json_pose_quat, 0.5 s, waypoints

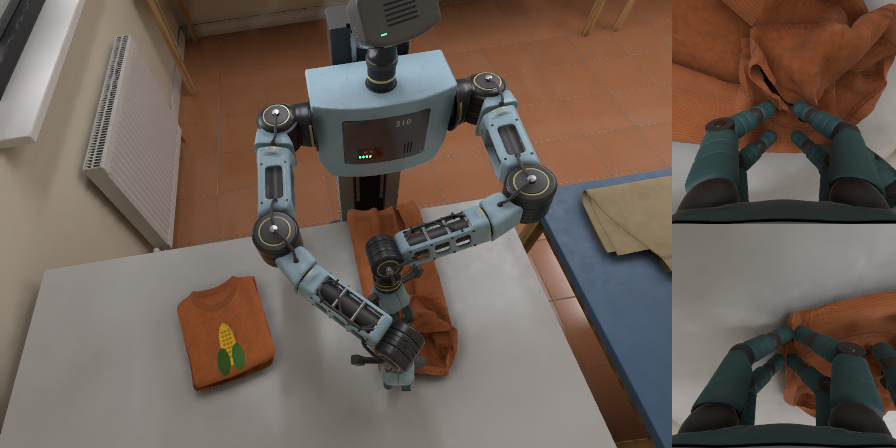R 582 -66 825, 1 3 -100, -98 17 0, 0, tips 19 2 130, 19 17 130, -19 10 132, -19 -6 132. L 465 -46 835, 27 8 -96, 87 40 28, 16, tips 19 16 131, 19 -16 131, -19 -16 131, -19 16 131. Base. Camera 760 -166 1753, -53 2 -84, 14 99 -6
{"right": {"position": [0.582, -0.066, 0.825], "rotation": [0.012, -0.643, 0.766, 0.010], "gripper": 0.000, "thumb": [0.019, 0.002, 0.130], "index": [0.019, 0.017, 0.130], "middle": [-0.019, 0.010, 0.132], "ring": [-0.019, -0.006, 0.132]}, "left": {"position": [0.465, -0.046, 0.835], "rotation": [0.094, 0.536, 0.832, 0.108], "gripper": 0.016, "thumb": [0.019, 0.016, 0.131], "index": [0.019, -0.016, 0.131], "middle": [-0.019, -0.016, 0.131], "ring": [-0.019, 0.016, 0.131]}, "base": [0.000, 0.000, 0.000]}

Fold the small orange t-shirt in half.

{"right": {"position": [0.583, -0.066, 0.824], "rotation": [0.017, -0.645, 0.764, 0.012], "thumb": [0.019, 0.025, 0.113], "index": [0.019, -0.020, 0.107], "middle": [-0.019, -0.033, 0.099], "ring": [-0.019, 0.034, 0.099]}, "left": {"position": [0.457, -0.051, 0.861], "rotation": [0.090, 0.535, 0.833, 0.107], "gripper": 0.036, "thumb": [0.019, 0.026, 0.131], "index": [0.019, -0.026, 0.131], "middle": [-0.019, -0.026, 0.131], "ring": [-0.019, 0.026, 0.131]}}
